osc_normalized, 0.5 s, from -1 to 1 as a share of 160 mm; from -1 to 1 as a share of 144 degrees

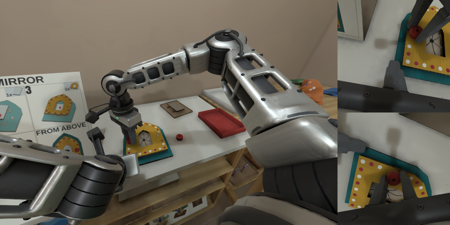R 441 -120 42, 0 0 -100, 96 28 0, 27. L 372 -62 23, 64 -21 -74, -31 -95 0, 0. Base. Head -37 32. Camera 112 -53 343, 68 -51 -53, -60 -80 0

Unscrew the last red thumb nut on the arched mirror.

[-0.003, 0.001, 0.001, 0.000, 0.000, 0.123, 1.00, 0.000, 0.000, 0.000, 0.000, 0.000, 0.000, 1.00, 0.000, 0.000, 0.000, 0.000, 0.000]
